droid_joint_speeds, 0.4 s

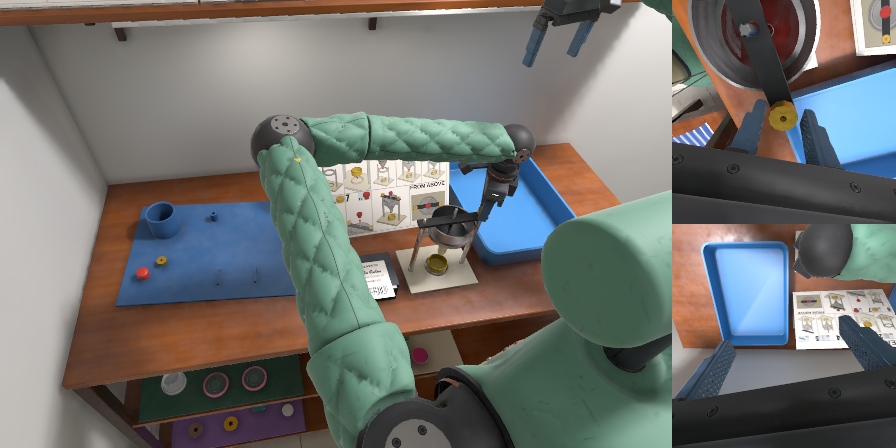R joints 129 65 -93 113 -61 113 -126, 583 -378 600, 0 0 -100, 0 100 0, 110. L joints 97 -1 -96 106 95 -83 -29, 520 -294 235, 0 0 -100, 72 -70 0, 37. Torso joints 714. Base. Camera 16 380 1004, 59 -30 -75, -41 -91 4

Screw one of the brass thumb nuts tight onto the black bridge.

[0.00, 0.00, 0.00, 0.00, 0.00, 0.00, 0.00, 0.00, 0.08, -0.01, -0.06, 0.00, 0.06, 0.08, 2.07, 0.66, 0.001, 0.000, 0.000, 0.000]
